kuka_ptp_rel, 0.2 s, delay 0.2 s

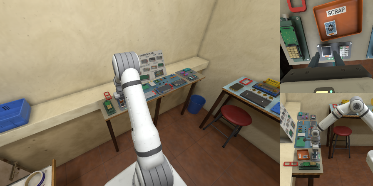R joints 13 42 96 0 42 -10, 616 -132 43, 0 0 -100, -6 -100 0, 46. Torso joints 484. Camera -6 103 712, 63 -42 -65, -55 -83 0

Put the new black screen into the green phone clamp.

PTP_REL {A1 0.01, A2 0.13, A3 -0.03, A4 0.00, A5 -0.08, A6 -0.01}
